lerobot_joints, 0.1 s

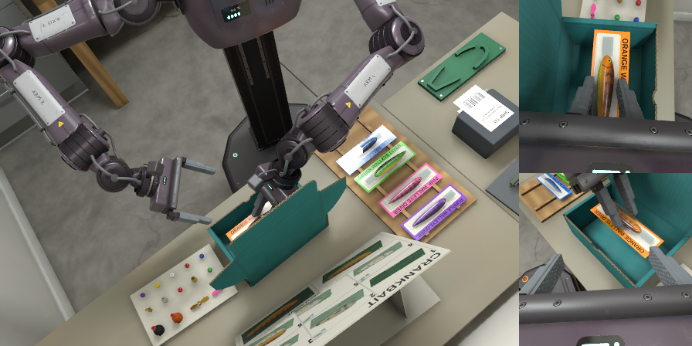R joints 38 93 -51 117 -36 30 -124, 449 -251 167, 29 73 -61, 93 -37 0, 110. L joints 61 9 -64 79 -65 -23 -116, 528 -157 115, 19 -57 -80, -96 -28 -3, 29. Torso joints 761. Base. Camera 924 -131 1067, -47 1 -88, 34 92 -17
{"right_j1.pos": 38.0, "right_j2.pos": 92.8, "right_j3.pos": -51.4, "right_j4.pos": 116.8, "right_j5.pos": -35.8, "right_j6.pos": 29.9, "right_j7.pos": -123.8, "right_grip.pos": 100, "left_j1.pos": 61.5, "left_j2.pos": 8.8, "left_j3.pos": -63.5, "left_j4.pos": 79.1, "left_j5.pos": -64.8, "left_j6.pos": -23.2, "left_j7.pos": -115.9, "left_grip.pos": 27, "t1.pos": 761.0, "forward.pos": 0.0, "left.pos": 0.0, "turn_left.pos": 0.0}

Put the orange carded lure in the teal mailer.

{"right_j1.pos": 38.0, "right_j2.pos": 92.8, "right_j3.pos": -51.4, "right_j4.pos": 116.8, "right_j5.pos": -35.8, "right_j6.pos": 29.9, "right_j7.pos": -123.8, "right_grip.pos": 100, "left_j1.pos": 60.8, "left_j2.pos": 8.9, "left_j3.pos": -64.1, "left_j4.pos": 79.0, "left_j5.pos": -63.7, "left_j6.pos": -23.3, "left_j7.pos": -116.7, "left_grip.pos": 23, "t1.pos": 760.9, "forward.pos": 0.0, "left.pos": 0.0, "turn_left.pos": 0.0}
